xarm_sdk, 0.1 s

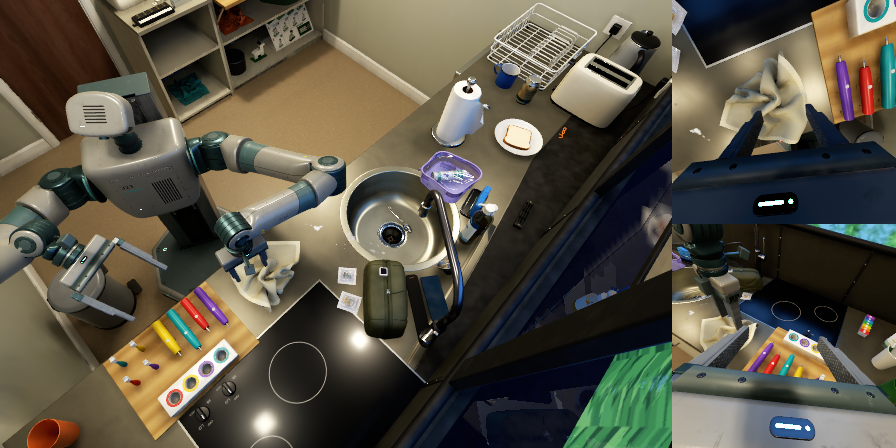R 541 -14 1166, 56 64 -53, 75 -66 0, 128. L 506 234 1017, -1 0 -100, 24 -97 0, 80. Base. Camera 962 291 2065, -43 20 -88, 35 94 4
right.set_servo_cartesian([540.8, -13.8, 1166.3, -179.6, -58.0, 48.7])
right.set_gripper_position(850)
left.set_servo_cartesian([506.4, 233.6, 1016.6, 179.9, 0.4, 13.8])
left.set_gripper_position(529)
base.move(0.0, 0.0, 0.0)

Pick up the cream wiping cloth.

right.set_servo_cartesian([540.9, -14.5, 1165.8, -179.6, -58.0, 48.6])
left.set_servo_cartesian([493.3, 261.8, 1003.7, 180.3, 0.1, 14.8])
base.move(0.1, 0.0, 0.0)
